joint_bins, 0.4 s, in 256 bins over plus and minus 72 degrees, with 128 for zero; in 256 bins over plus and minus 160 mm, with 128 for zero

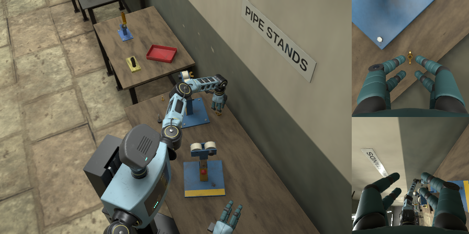R joints 61 52 -60 120 -49 27 -50, 432 31 1152, 12 99 -5, -2 -5 -100, 42, tips 19 -29 131, 19 29 131, -19 29 131, -19 -28 131. L joints 83 110 -116 56 -68 65 26, 114 758 830, 0 0 -100, 8 100 0, 18, tips 19 17 131, 19 -17 131, -19 -17 131, -19 17 131. Torso joints 686. Base. Camera 539 -505 2375, -32 55 -77, 91 41 -8

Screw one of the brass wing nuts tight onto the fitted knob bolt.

128 128 128 128 128 128 128 93 128 128 128 128 128 128 128 128 128 128 128 128 130 126 123 126 131 125 127 42 128 128 128 128 128 128 128 128 128 128 128 128 128 128 128 128
